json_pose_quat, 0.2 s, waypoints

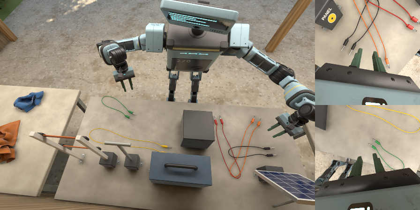R 387 -380 231, 31 15 -94, 42 -91 0, 31. L 558 461 130, 15 -32 -93, -90 -44 1, 31. Base. Camera 932 -137 997, -50 -7 -86, -9 100 -2
{"right": {"position": [0.387, -0.380, 0.231], "rotation": [0.038, -0.961, -0.213, -0.172], "gripper": 0.031}, "left": {"position": [0.558, 0.461, 0.130], "rotation": [0.099, 0.836, -0.519, 0.152], "gripper": 0.031}, "base": [0.000, 0.000, 0.000]}

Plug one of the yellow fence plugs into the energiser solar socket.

{"right": {"position": [0.387, -0.381, 0.231]}, "left": {"position": [0.590, 0.476, 0.105], "rotation": [0.104, 0.797, -0.577, 0.148]}}
